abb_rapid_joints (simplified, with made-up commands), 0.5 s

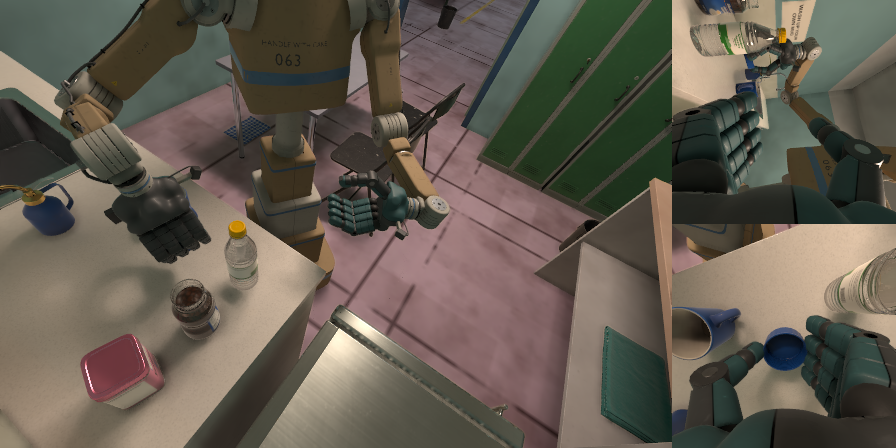R joints 12 56 104 71 -106 7, 425 -418 1046, -1 20 -98, 98 22 4, 57, tips 0 -42 179, 43 41 183, 14 41 183, -14 41 184, -43 41 183. L joints 33 6 57 104 -106 86, 477 -21 1115, -37 -92 12, -2 14 99, 73, tips 0 51 180, 43 -47 184, 14 -47 184, -14 -47 184, -43 -47 184. Torso joints 662. Camera 933 -344 1690, -51 37 -78, 40 90 16
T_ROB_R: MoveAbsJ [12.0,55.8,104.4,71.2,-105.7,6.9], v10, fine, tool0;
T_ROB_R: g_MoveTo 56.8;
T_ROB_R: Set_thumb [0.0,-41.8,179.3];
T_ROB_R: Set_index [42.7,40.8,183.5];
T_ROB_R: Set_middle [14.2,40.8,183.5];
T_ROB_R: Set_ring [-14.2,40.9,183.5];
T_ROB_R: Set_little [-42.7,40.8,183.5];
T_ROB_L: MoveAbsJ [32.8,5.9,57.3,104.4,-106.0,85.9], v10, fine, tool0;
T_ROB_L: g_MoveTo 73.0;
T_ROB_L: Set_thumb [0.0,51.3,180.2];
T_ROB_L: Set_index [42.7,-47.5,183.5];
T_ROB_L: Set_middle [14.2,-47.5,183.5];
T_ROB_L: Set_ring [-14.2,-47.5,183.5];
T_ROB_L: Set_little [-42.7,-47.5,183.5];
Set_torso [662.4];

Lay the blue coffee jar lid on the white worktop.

T_ROB_R: MoveAbsJ [11.5,43.3,102.1,46.6,-109.4,1.8], v200, fine, tool0;
T_ROB_R: g_MoveTo 42.0;
T_ROB_R: Set_thumb [0.0,-13.4,171.4];
T_ROB_R: Set_index [42.7,27.5,181.1];
T_ROB_R: Set_middle [14.2,27.5,181.1];
T_ROB_R: Set_ring [-14.2,26.6,181.2];
T_ROB_R: Set_little [-42.7,28.4,181.1];
T_ROB_L: MoveAbsJ [32.8,5.8,57.2,104.5,-106.1,85.9], v10, fine, tool0;
T_ROB_L: g_MoveTo 73.4;
T_ROB_L: Set_thumb [0.0,51.3,180.0];
T_ROB_L: Set_index [42.7,-48.1,183.6];
T_ROB_L: Set_middle [14.2,-48.1,183.6];
T_ROB_L: Set_ring [-14.2,-48.6,183.6];
T_ROB_L: Set_little [-42.7,-48.1,183.6];
